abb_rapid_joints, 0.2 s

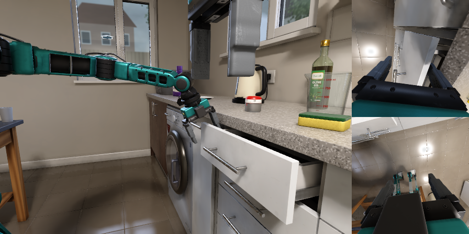R joints 115 34 -99 86 -69 97 -128, 484 -159 278, 0 0 -100, 0 -100 0, 94. L joints 88 32 -100 63 79 -59 -53, 663 235 80, 42 0 -91, 91 0 42, 94. Torso joints 125. Camera 356 -390 257, 29 94 -17, 96 -29 -1
T_ROB_R: MoveAbsJ [115.5,33.6,-98.8,86.0,-69.3,96.9,-128.0], vmax, fine, tool0;
T_ROB_R: g_MoveTo 94.0;
T_ROB_L: MoveAbsJ [88.4,31.7,-100.5,63.4,78.8,-58.7,-52.9], vmax, fine, tool0;
T_ROB_L: g_MoveTo 94.0;
Set_torso [125.5];

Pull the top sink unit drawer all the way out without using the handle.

T_ROB_R: MoveAbsJ [115.5,33.7,-98.8,86.3,-69.3,97.0,-127.8], vmax, fine, tool0;
T_ROB_L: MoveAbsJ [88.5,35.6,-101.3,71.2,75.9,-58.6,-48.0], vmax, fine, tool0;
